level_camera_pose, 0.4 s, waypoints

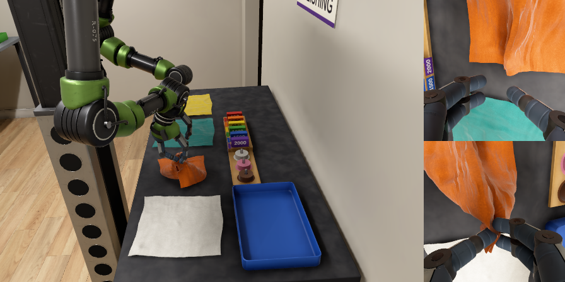R -138 623 958, 28 96 1, 96 -28 4, 0, tips 0 -6 142, 12 6 144, -12 7 145. L -144 639 1143, 25 97 1, -97 25 -4, 24, tips 0 23 146, 12 -18 147, -12 -18 147. Base. Camera 737, -2 50 86, 100 5 0
R465656489528596501596472504000t500500500i500500500m500500500 L464660536525597501403525496024t500500500i500500500m500500500 B500500500

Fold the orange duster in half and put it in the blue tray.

Rt500519488i500484492m500482491 L464667534515599500401515496052t500512500i500484500m500484500
